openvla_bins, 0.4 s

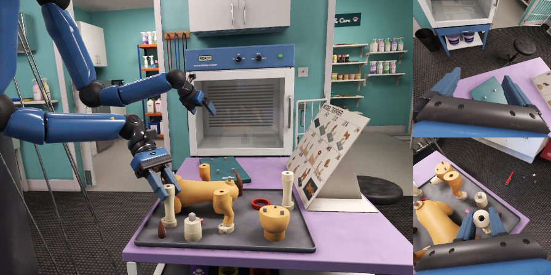R -95 141 729, 54 77 -35, -70 18 -69, 31. L -14 -115 1235, 45 48 76, 83 9 -55, 94. Base. Camera 393, -4 -98 -22

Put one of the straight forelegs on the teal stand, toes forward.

129 76 120 133 124 110 0 128 128 128 128 128 128 255 128 128 128
